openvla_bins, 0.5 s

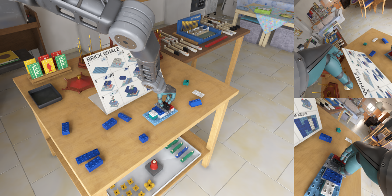R 90 23 1067, -1 77 64, 77 -40 49, 25, tips 15 27 124, 24 67 126, 6 67 125, -10 41 64. L -151 -355 1034, 0 78 62, -76 40 -51, 96, tips 15 12 123, 21 -106 124, 4 -106 125, -13 -107 122. Base. Camera 747, 0 -78 -62

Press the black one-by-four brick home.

114 129 122 126 127 127 68 128 128 128 128 128 128 128 128 128 128 128 128 128 128 128 128 128 128 255 128 128 128 128 128 128 128 128 128 128 128 128 128 128 128
